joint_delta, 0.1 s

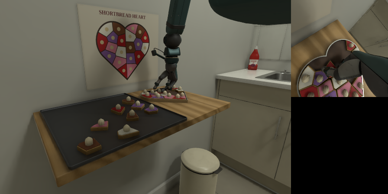R joints 28 65 93 22 64, 508 -200 24, 2 60 -80, -3 -80 -60, 0, tips 58 27 118, 20 43 118, 5 40 64. Torso joints 841. Base. Camera 26 406 234, 68 -68 -30, -71 -71 -1

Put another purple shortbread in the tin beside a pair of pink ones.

R501484512504499500t500500500i500500500m500500500 B500500500
